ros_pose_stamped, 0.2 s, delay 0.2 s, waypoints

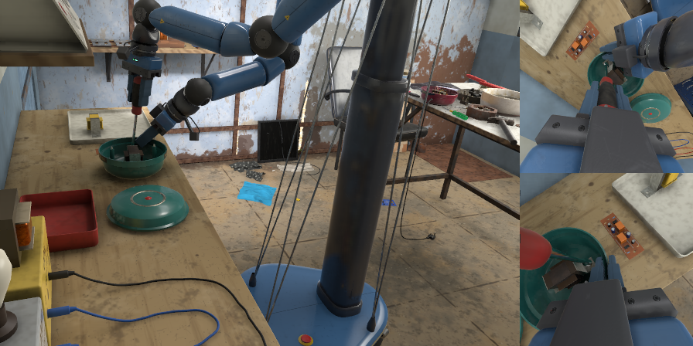R 531 -178 857, 65 -28 -71, -42 -91 -2, 11. L 545 -142 989, 13 -3 -99, -60 80 -10, 30. Base. Camera 710 1100 1350, -36 -84 -41, -93 36 8
right_pose: {position: {x: 0.5312, y: -0.1781, z: 0.8565}, orientation: {x: 0.902, y: -0.200, z: 0.376, w: 0.074}}
right_gripper: {position: 0.0108}
left_pose: {position: {x: 0.5454, y: -0.1421, z: 0.9894}, orientation: {x: -0.318, y: 0.946, z: -0.035, w: 0.058}}
left_gripper: {position: 0.0299}
base: {forward: 0.0000, left: 0.0000, turn_left: 0.000}

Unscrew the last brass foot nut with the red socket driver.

right_pose: {position: {x: 0.5311, y: -0.1784, z: 0.8563}, orientation: {x: 0.903, y: -0.199, z: 0.373, w: 0.080}}
right_gripper: {position: 0.0001}
left_pose: {position: {x: 0.5434, y: -0.1420, z: 0.9819}, orientation: {x: -0.314, y: 0.947, z: -0.035, w: 0.059}}
left_gripper: {position: 0.0000}
base: {forward: 0.0002, left: 0.0003, turn_left: 0.000}
